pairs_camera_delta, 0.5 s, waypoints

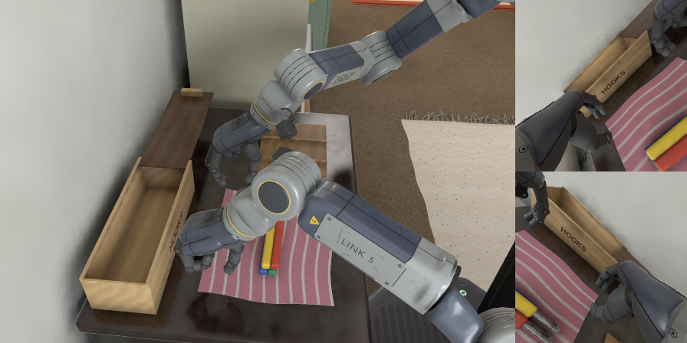R -43 10 875, 0 76 64, -100 1 -2, 34, tips 15 22 124, 24 71 125, 6 71 126, -10 40 66, -21 39 60. L -69 144 714, 0 77 64, 96 19 -22, 34, tips 15 -23 124, 24 -71 125, 6 -71 125, -10 -40 66, -21 -39 60. Base. Camera 626, 0 -76 -64

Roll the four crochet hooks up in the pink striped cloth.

R: position x=+1 y=+29 z=+23 rotation rx=+0.1 ry=+1.2 rz=-1.2 grip=-1 thumb thumb_x=+0 thumb_y=+0 thumb_z=+0 index index_x=+0 index_y=+0 index_z=+0 middle middle_x=+0 middle_y=+0 middle_z=+0 ring ring_x=+0 ring_y=+0 ring_z=+0 little little_x=+0 little_y=+0 little_z=+0 | L: position x=+0 y=+26 z=+26 rotation rx=-0.3 ry=+0.8 rz=-1.0 grip=+1 thumb thumb_x=+0 thumb_y=+0 thumb_z=+0 index index_x=+0 index_y=+1 index_z=+0 middle middle_x=+0 middle_y=+0 middle_z=+0 ring ring_x=+0 ring_y=+0 ring_z=+0 little little_x=+0 little_y=+0 little_z=+0
